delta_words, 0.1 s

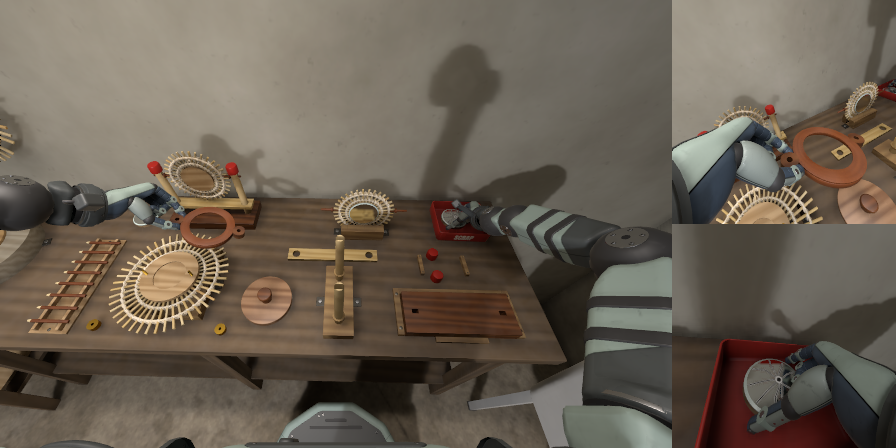R 375 631 544, -34 89 32, 64 -3 77, 57, tips 13 -8 104, 12 87 105, 5 37 59, -8 34 53. L -302 387 331, 57 82 -2, -3 -1 -100, 8, tips 13 -23 104, 13 -51 106, 6 -37 56, -9 -35 50. Base. Head 0 50. Camera 648, 0 77 64, 100 0 0

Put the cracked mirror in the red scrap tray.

R right 0 open 1t500499500i501500500m500499504r500500502 L right 0 tipaway 0 close 8t500495499i501506499m500500499r500500500 B500500500
